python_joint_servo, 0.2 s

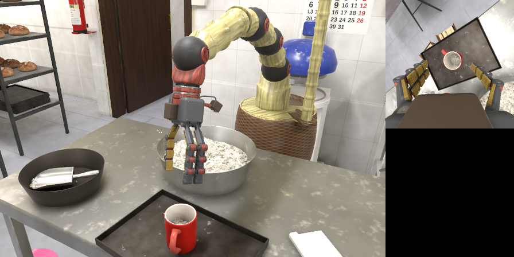R joints -44 49 8 41 5 61 32, 660 644 1142, 19 30 -93, 21 -94 -26, 116. Torso joints 264. Camera 808 1249 1550, -26 -87 -42, -96 29 -1
arm.servo_j([-0.771, 0.856, 0.144, 0.717, 0.094, 1.065, 0.555])
arm.gripper.move(0.116)
torso.move(0.264)

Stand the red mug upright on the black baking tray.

arm.servo_j([-0.771, 0.879, 0.132, 0.693, 0.081, 1.044, 0.827])
